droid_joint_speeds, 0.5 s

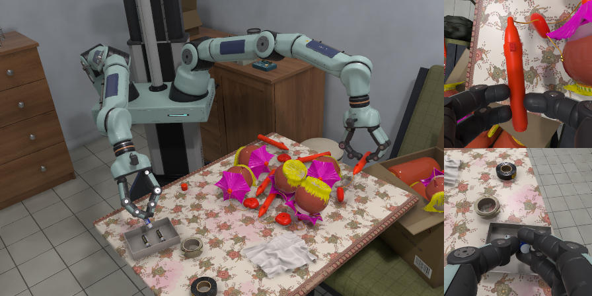R joints -38 84 -51 41 44 44 45, 879 176 817, 54 35 -77, 55 -84 0, 0, tips 0 -7 175, 15 8 177, -15 8 177. L joints 49 55 9 31 -38 76 -8, 616 827 813, 26 13 -96, -49 -84 -25, 14, tips 0 18 158, 15 -18 159, -15 -18 160. Torso joints 392. Camera 1801 545 1562, -86 -13 -50, -10 99 -8

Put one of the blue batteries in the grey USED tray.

[0.00, 0.00, 0.00, 0.00, 0.00, 0.00, 0.00, 1.00, 0.000, 0.000, 0.000, 0.000, 0.000, 0.000, 0.000, 0.000, 0.000, 0.36, 0.06, 0.49, 0.28, 0.43, -0.53, -0.50, 1.00, 0.000, 0.000, 0.000, 0.000, 0.000, 0.000, 0.000, 0.000, 0.000, 0.000]
